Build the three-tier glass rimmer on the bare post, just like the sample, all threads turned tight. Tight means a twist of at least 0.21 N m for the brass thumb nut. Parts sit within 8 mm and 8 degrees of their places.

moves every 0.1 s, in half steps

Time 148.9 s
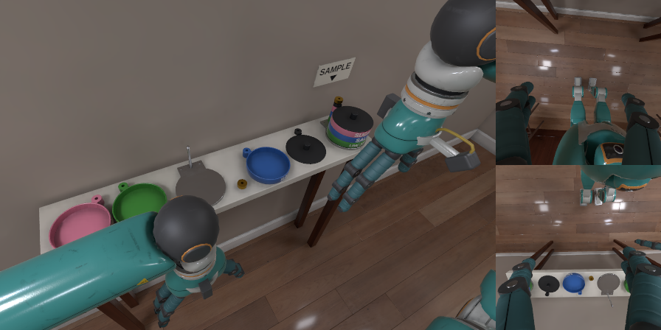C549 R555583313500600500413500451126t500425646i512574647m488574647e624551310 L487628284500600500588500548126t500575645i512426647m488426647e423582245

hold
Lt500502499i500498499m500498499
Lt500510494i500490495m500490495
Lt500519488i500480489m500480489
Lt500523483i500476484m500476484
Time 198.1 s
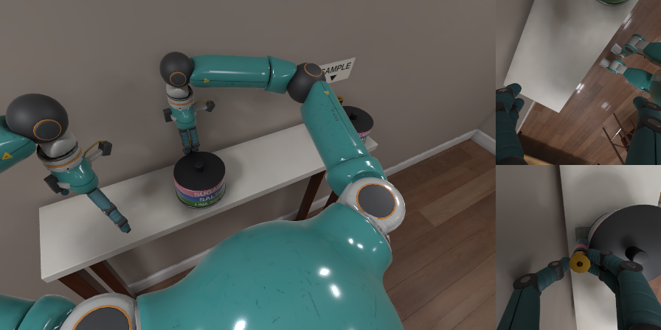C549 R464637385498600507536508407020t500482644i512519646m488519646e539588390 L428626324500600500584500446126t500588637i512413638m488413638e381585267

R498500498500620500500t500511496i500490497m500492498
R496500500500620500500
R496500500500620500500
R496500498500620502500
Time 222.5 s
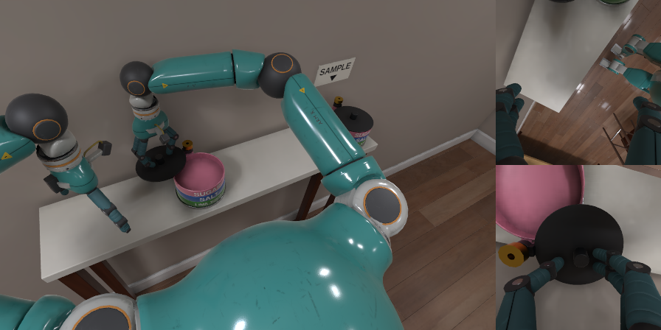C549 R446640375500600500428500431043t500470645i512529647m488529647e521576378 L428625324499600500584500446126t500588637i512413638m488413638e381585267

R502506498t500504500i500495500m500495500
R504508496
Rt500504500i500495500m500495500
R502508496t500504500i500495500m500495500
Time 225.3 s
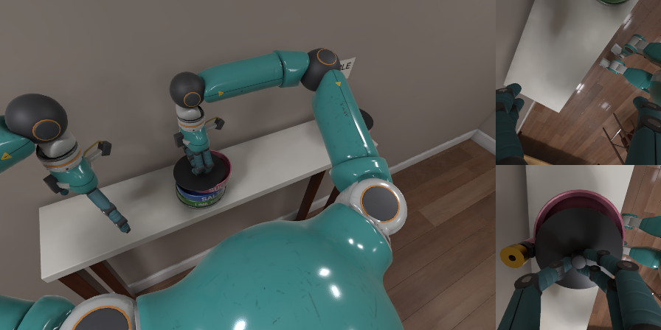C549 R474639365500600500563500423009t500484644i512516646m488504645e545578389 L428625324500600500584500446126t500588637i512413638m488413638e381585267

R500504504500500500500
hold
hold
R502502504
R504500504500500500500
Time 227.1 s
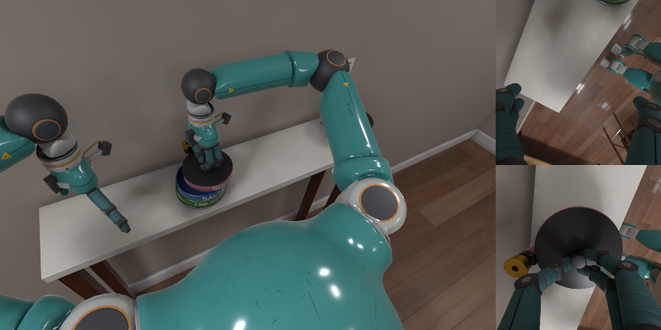C549 R479639369500600500572500430010t500483644i512516647m488504645e551579390 L428626324500600500584500446126t500588637i512413638m488413638e381585267

R500498500t500497500i500503500m500503500
R498496500t500497500i500504500m500504500
R500492502t500492500i500508499m500514500
R506474508t500488501i500511500m500521501e510480493
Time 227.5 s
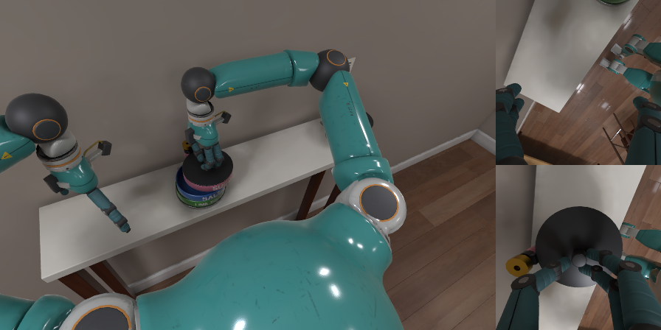C549 R479638369500600500571500430019t500479644i512521647m488509645e551579390 L428626324500600500584500446126t500588637i512413638m488413638e381585267

R515454519500504500500t500492501i500508500m500519501e524474493
R528448539498508502500m500512501
R541454556498510504500
R550470568496512504500i500501500
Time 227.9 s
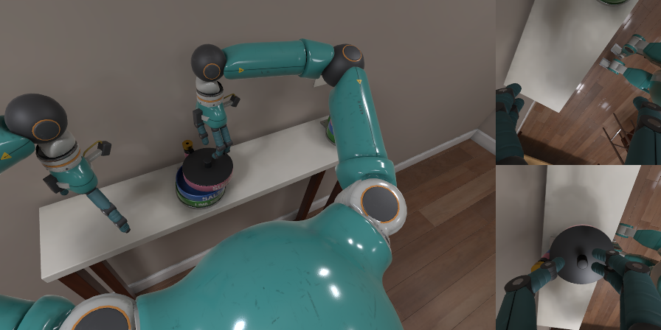C549 R484628377498600499568500427040t500471645i512528647m488527646e559575389 L428626324500600500584500446126t500588637i512413638m488413638e381585267

R550492570496514504500t500499500
R543528560496514502500m500501500
R532558544498512502500
R519580527498510502500
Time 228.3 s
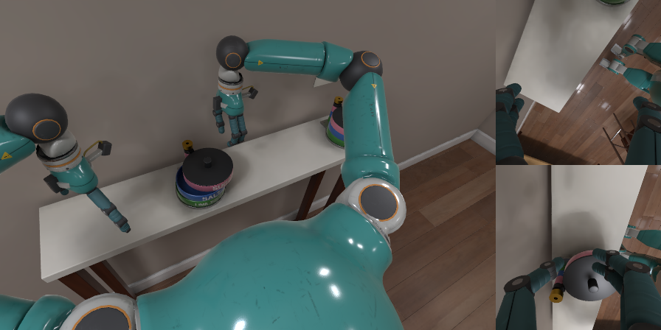C549 R493633390496600496560500420042t500470645i512529647m488528646e570580391 L428626324500600500584500446126t500588637i512413638m488413638e381585267

R507586512498506502500
R502578504e504528508
R500562500e500520506
R500534500e500508502
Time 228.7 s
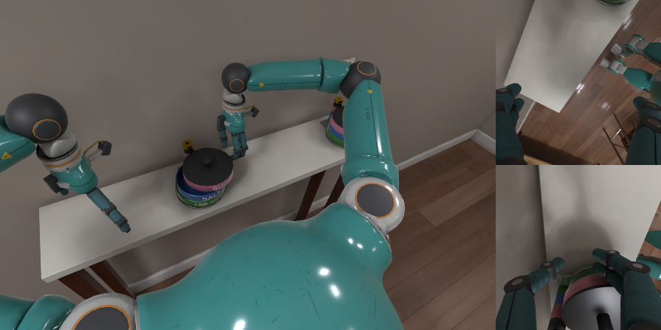C549 R494649391495600495558499419042t500470645i512529647m488529646e572587393 L428625324500600500584500446126t500588637i512413638m488413638e381585267

Re500500500
hold
hold
R494502494500502500500
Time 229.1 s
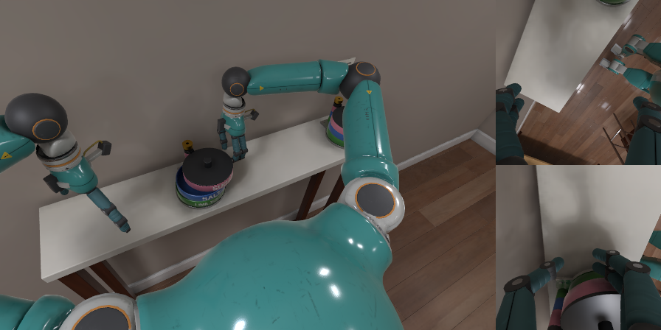C549 R494651391495600496558500419042t500470645i512529647m488529646e572587393 L428625324500600500584500446126t500588637i512413638m488413638e381585267

R485500489
R481498485
R483498485
R483500485
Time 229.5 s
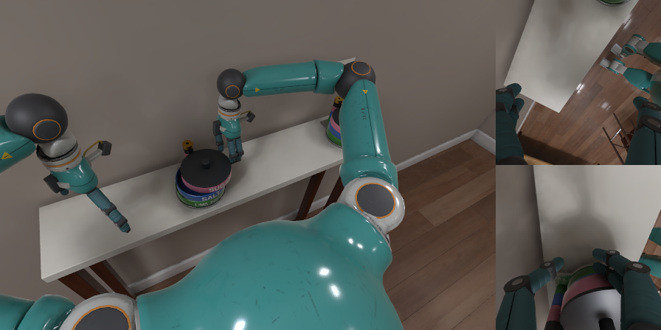C549 R491651389495600496557500418042t500470645i512529647m488529646e569586393 L428626324500600500584500446126t500588637i512413638m488413638e381585267

R483500487
R486500491
R488500493
R492500496
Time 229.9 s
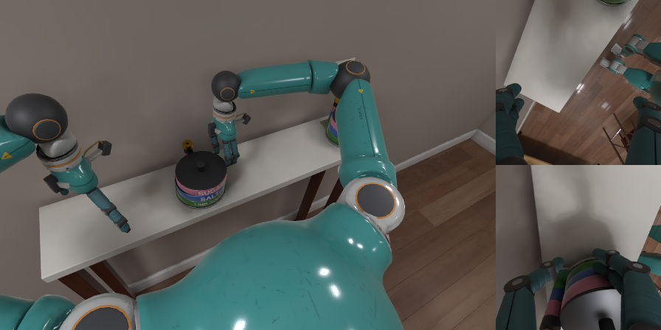C549 R488651386495600496558500418042t500470645i512529647m488529646e566586393 L428626324500600500584500446126t500588637i512413638m488413638e381585267

R494500498
Rm500499501
hold
hold
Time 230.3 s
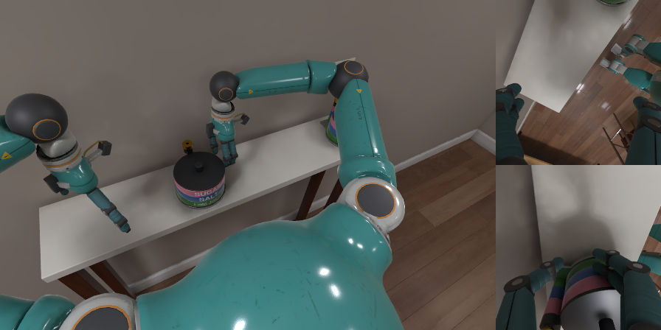C549 R487651386494600496558500418042t500470645i512529647m488529647e565586393 L428626324500600500584500446126t500588637i512413638m488413638e381585267

hold
Rm500500499
R504496502t500501500i500499500m500497499
R508490504t500504499i500496499m500495498
R508472506502496500500t500501500i500499500m500499500
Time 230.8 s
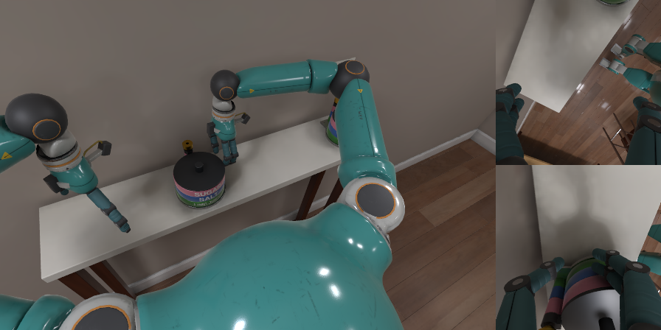C549 R488650386495600496557500418040t500470645i512528647m488527646e566586393 L428626324500600500584500446126t500588637i512413638m488413638e381585267

R502450504502490502500t500504499i500496499m500497499
R486434499504476502500t500501501i500499501m500501501
R466434494506458502500t500503500i500498500m500498500
R445442491508444502500t500500501i500501501m500501501
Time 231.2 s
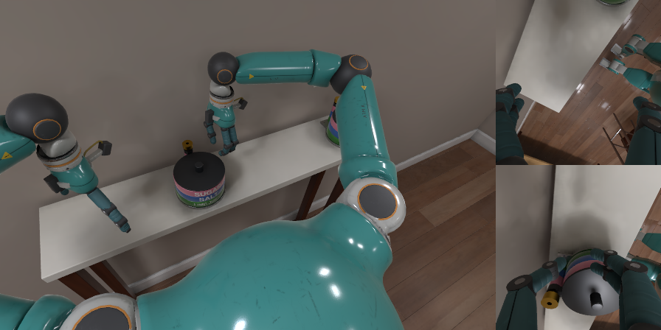C549 R485637386494600498571503430035t500474645i512526647m488525646e564582392 L428625324499600500584500446126t500588637i512413638m488413638e381585267

R431460491508438502500
R423480490508438502500
R419498488508442502500t500499500e423500490
R431516490506456502500
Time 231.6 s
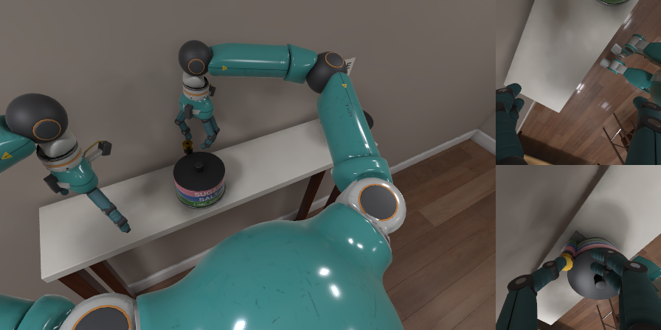C549 R469632384493600500595507468036t500473645i512526647m488526647e548581390 L428626324499600500584500446126t500588637i512413638m488413638e381585267

R460532494504476502500
R486532499502490502500
R498516500
hold
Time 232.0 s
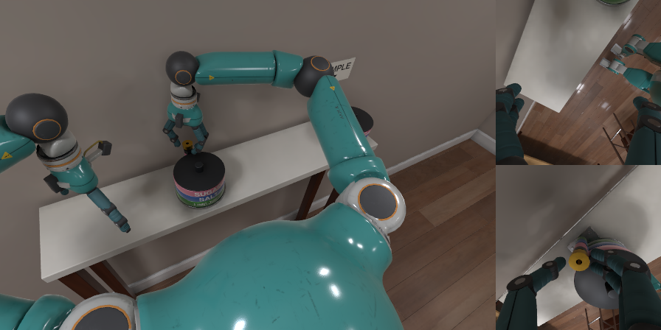C549 R464637383492600501598508480036t500473645i512526647m488526647e543583390 L428626324499600500584500446126t500588637i512413638m488413638e381585267

hold
R500500502500504500500t500504500i500495500m500495500
R500500502500506500500t500512500i500487500m500488500
R500500502500512500500t500512500i500487499m500487500
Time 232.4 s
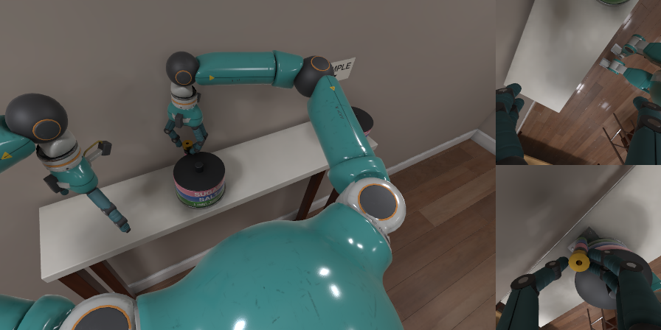C549 R464637384492600502597508476023t500479646i512520648m488519647e543583390 L428626324500600500584500446126t500588637i512413638m488413638e381585267

R498500500500524500500t500503500i500498499m500499499
R498500502500560500500t500502498i500496497m500500498
R496502502500598500500t500507496i500492496m500495497
R496500502500614500500t500512495i500489496m500491497
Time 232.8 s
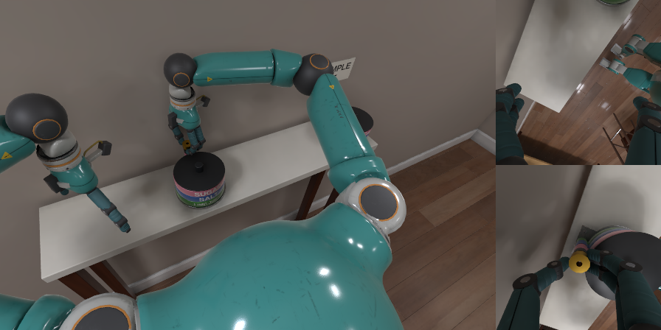C549 R464638384494600505572508431021t500481645i512520646m488518646e542582389 L428626324500600500584500446126t500588637i512413638m488413638e381585267

R496498502500618500500e485476487
R496498504500620500500t500512496i500488497m500490497
R496498504500622500500
R498498504500620500500
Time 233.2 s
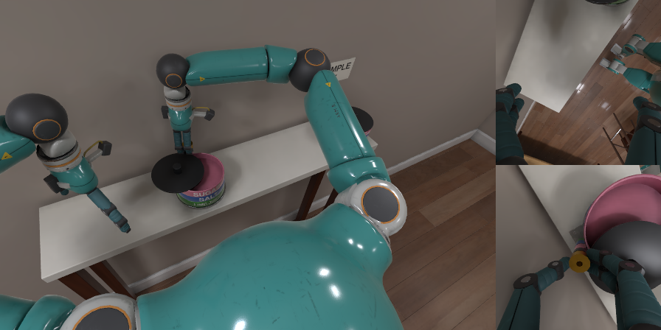C549 R464638385500600508504508400020t500481645i512519647m488518646e538577387 L428625324499600500584500446126t500588637i512413638m488413638e381585267

R498498504500620500500i500488496
R500498506500622500500e485480487
R500498506502620500500
R500498506502620500500
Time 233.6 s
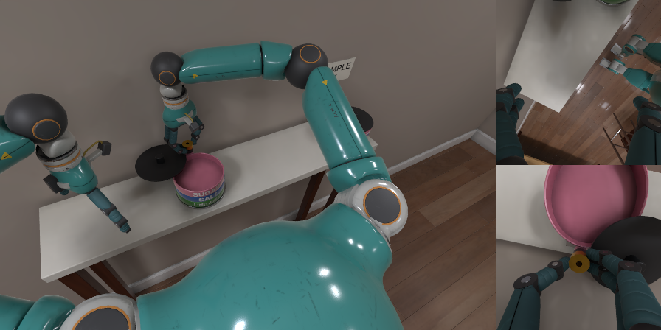C549 R465638385507600504419508442020t500481645i512518647m488519646e535574384 L428625324499600500584500446126t500588637i512413638m488413638e381585267

R502498506502612500500e495480488
R499498512502574502500i500492497
R497498516502530502500
hold
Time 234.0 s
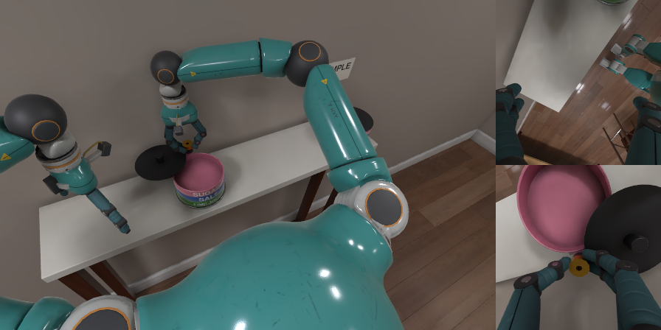C549 R465638383508600500402508480019t500481645i512514646m488521647e535572383 L428625324499600500584500446126t500588637i512413638m488413638e381585267

hold
R499496516504496502500t500509497m500490497
R499494512504490502500t500503499i500499499m500497499
R499492510502492500500t500499500i500501500m500501500
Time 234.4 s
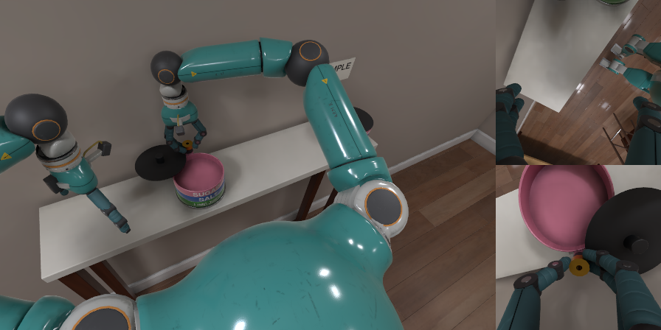C549 R465637383508600501404508475020t500481645i512515646m488521647e535571383 L428625324500600500584500446126t500588637i512413638m488413638e381585267

R499490510t500498500i500502500m500502500
R497486510t500497500i500503500m500503500
R496486502t500496500i500502500m500504500
R490472495t500490500i500511500m500507500
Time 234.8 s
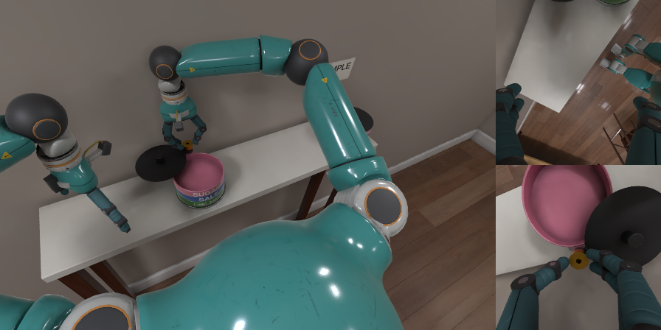C549 R464634384508600501404508475028t500477645i512519646m488525647e535571382 L428626324500600500584500446126t500588637i512413638m488413638e381585267

R477460485500494502500t500492500i500513500m500505500
R455470472498472504500t500495500i500509500
R438490461496450506500i500503500
R432512457494438508500
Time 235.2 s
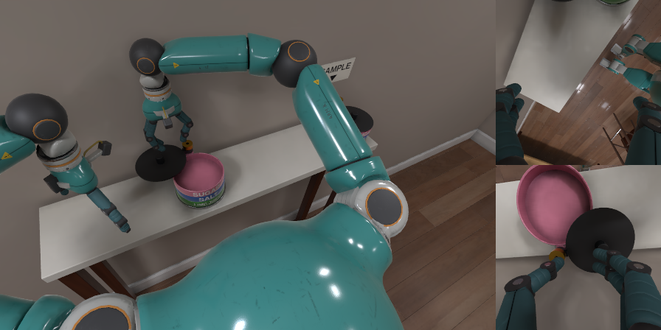C549 R454630378504600501413504452042t500470645i512530647m488529647e528570379 L428626324500600500584500446126t500588637i512413638m488413638e381585267

R438526463497438510500e457522488
R463542478498460506500e474522495
R486548493500484502500
R498536500
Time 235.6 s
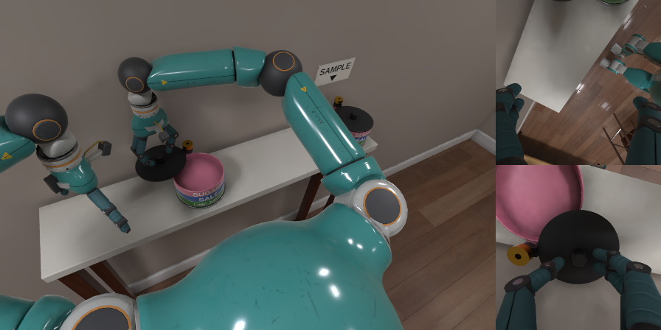C549 R447637374501600500427501432042t500470645i512530647m488529647e521575377 L428626324500600500584500446126t500588637i512413638m488413638e381585267

hold
hold
hold
R502502500t500505500i500495500m500494500
R504502498498500502500
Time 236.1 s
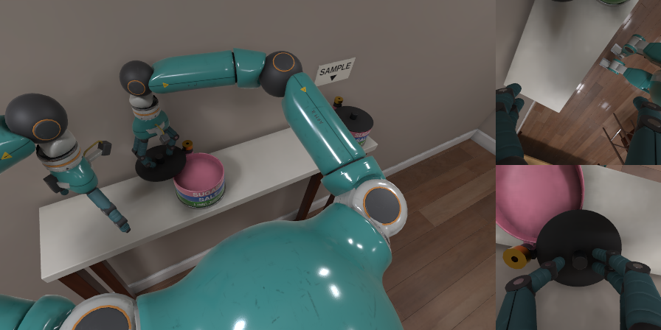C549 R447639374500600500427500432037t500472645i512527647m488527647e521576378 L428626324500600500584500446126t500588637i512413638m488413638e381585267

Rt500505500i500495500m500494500
Rt500505500i500495500m500494500
Rt500504500i500495500m500494500
Rt500504500i500495500m500494500
